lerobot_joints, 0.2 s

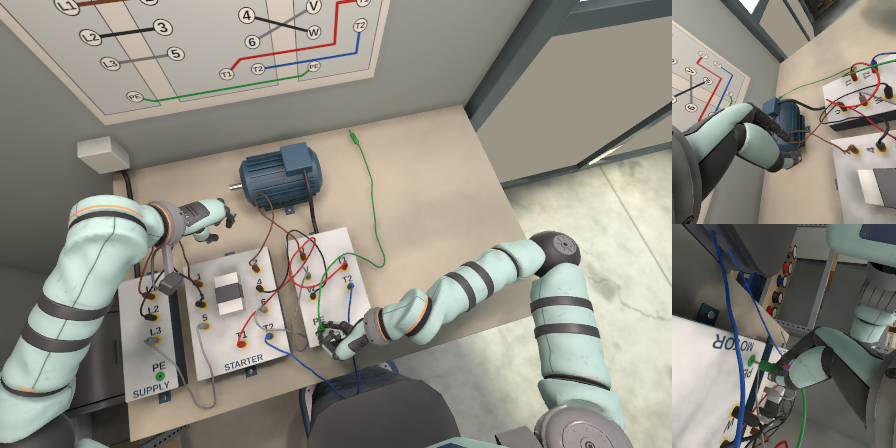R joints 79 48 -69 135 72 -44 -30, 342 68 98, 55 52 -65, -70 71 -3, 1, tips 15 30 105, 13 49 106, 5 38 53. L joints 83 70 -44 94 130 -89 14, 549 200 227, 0 0 -100, -54 84 0, 10, tips 13 -23 104, 13 -55 106, 6 -37 62. Torso joints 198. Base. Camera 331 86 781, 30 -14 -94, -27 -96 6
{"right_j1.pos": 78.6, "right_j2.pos": 47.8, "right_j3.pos": -69.2, "right_j4.pos": 135.5, "right_j5.pos": 71.7, "right_j6.pos": -43.9, "right_j7.pos": -29.7, "right_grip.pos": 1, "right_thumb_x.pos": 14.7, "right_thumb_y.pos": 29.8, "right_thumb_z.pos": 104.6, "right_index_x.pos": 13.1, "right_index_y.pos": 49.1, "right_index_z.pos": 105.8, "right_middle_x.pos": 5.2, "right_middle_y.pos": 37.6, "right_middle_z.pos": 52.5, "left_j1.pos": 83.3, "left_j2.pos": 70.0, "left_j3.pos": -44.3, "left_j4.pos": 94.4, "left_j5.pos": 129.7, "left_j6.pos": -89.4, "left_j7.pos": 13.7, "left_grip.pos": 13, "left_thumb_x.pos": 12.8, "left_thumb_y.pos": -22.9, "left_thumb_z.pos": 104.4, "left_index_x.pos": 12.7, "left_index_y.pos": -55.1, "left_index_z.pos": 105.5, "left_middle_x.pos": 5.6, "left_middle_y.pos": -36.6, "left_middle_z.pos": 62.3, "t1.pos": 197.8, "forward.pos": 0.0, "left.pos": 0.0, "turn_left.pos": 0.0}

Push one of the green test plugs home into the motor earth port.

{"right_j1.pos": 78.3, "right_j2.pos": 47.8, "right_j3.pos": -69.3, "right_j4.pos": 135.7, "right_j5.pos": 71.4, "right_j6.pos": -43.9, "right_j7.pos": -29.7, "right_grip.pos": 0, "right_thumb_x.pos": 15.8, "right_thumb_y.pos": 44.6, "right_thumb_z.pos": 99.3, "right_index_x.pos": 15.4, "right_index_y.pos": 34.0, "right_index_z.pos": 99.8, "right_middle_x.pos": 5.2, "right_middle_y.pos": 37.8, "right_middle_z.pos": 52.9, "left_j1.pos": 83.3, "left_j2.pos": 70.0, "left_j3.pos": -44.3, "left_j4.pos": 94.4, "left_j5.pos": 129.7, "left_j6.pos": -89.4, "left_j7.pos": 13.7, "left_grip.pos": 13, "left_thumb_x.pos": 12.7, "left_thumb_y.pos": -23.0, "left_thumb_z.pos": 104.4, "left_index_x.pos": 12.6, "left_index_y.pos": -54.9, "left_index_z.pos": 105.5, "left_middle_x.pos": 5.5, "left_middle_y.pos": -36.6, "left_middle_z.pos": 62.4, "t1.pos": 197.8, "forward.pos": 0.0, "left.pos": 0.0, "turn_left.pos": 0.0}
